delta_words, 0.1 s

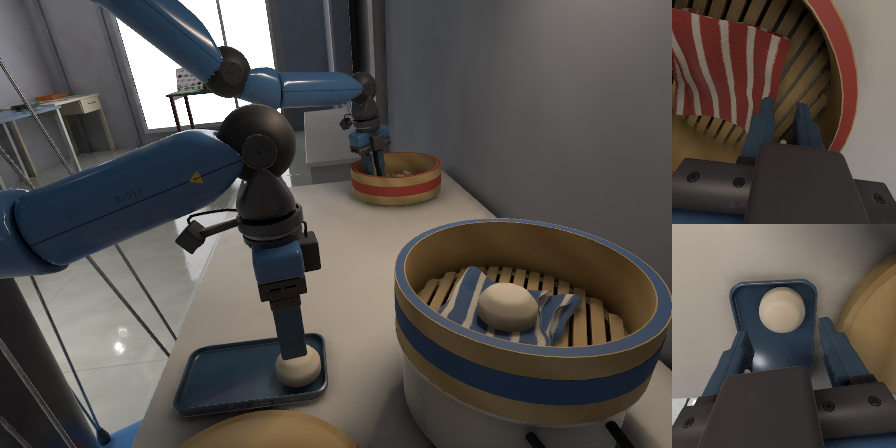R -84 306 378, 0 100 0, 22 0 -98, 68. L 76 327 999, 11 99 6, -88 12 -46, 22. Base. Camera 390, -4 42 91, 100 9 0

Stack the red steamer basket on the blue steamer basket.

R right 0 L left 17 up 37 near 9 tipnear 2 tipleft 4 open 5 B500500500
